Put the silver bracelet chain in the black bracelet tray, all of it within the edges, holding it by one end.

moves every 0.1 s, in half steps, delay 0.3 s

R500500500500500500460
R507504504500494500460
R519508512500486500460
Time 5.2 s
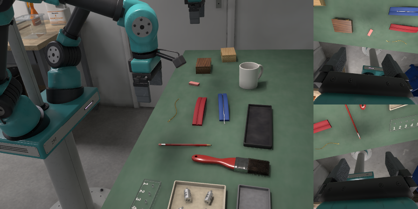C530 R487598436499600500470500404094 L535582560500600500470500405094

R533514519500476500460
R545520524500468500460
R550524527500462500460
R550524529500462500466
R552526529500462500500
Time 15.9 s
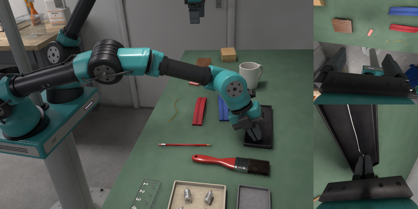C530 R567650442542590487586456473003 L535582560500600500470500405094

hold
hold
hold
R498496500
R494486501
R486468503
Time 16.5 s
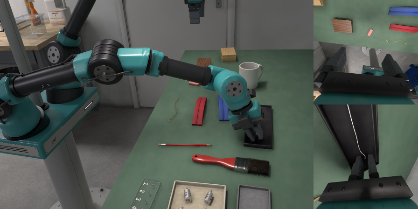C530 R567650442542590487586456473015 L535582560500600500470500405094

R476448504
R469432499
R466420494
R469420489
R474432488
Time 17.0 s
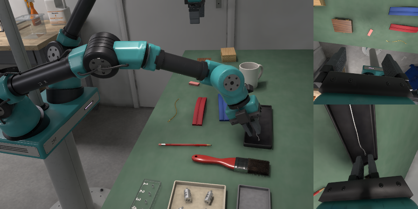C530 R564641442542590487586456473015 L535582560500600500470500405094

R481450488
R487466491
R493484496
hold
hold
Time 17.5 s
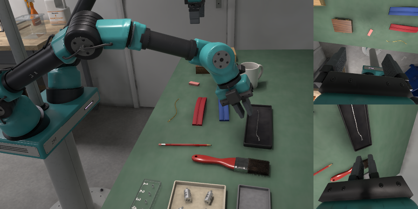C530 R557624440542590487585456473015 L535582560500600500470500405094

hold
hold
hold
hold
hold
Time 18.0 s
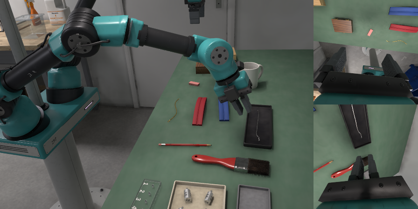C530 R556622439542590487586456473015 L535582560500600500470500405094

hold
hold
hold
hold
hold
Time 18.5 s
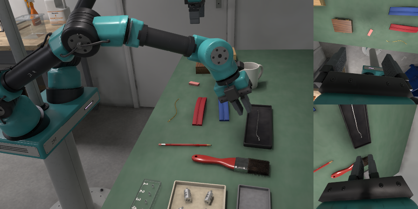C530 R556622439542590487586456473015 L535582560500600500470500405094

hold
hold
hold
hold
hold
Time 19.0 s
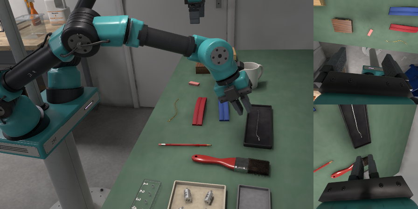C530 R556622439542590487586456473015 L535582560500600500470500405094

hold
hold
hold
hold
hold
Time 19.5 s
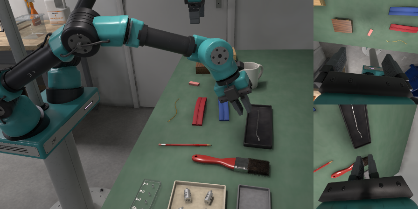C530 R556622439542590487586456473015 L535582560500600500470500405094

done
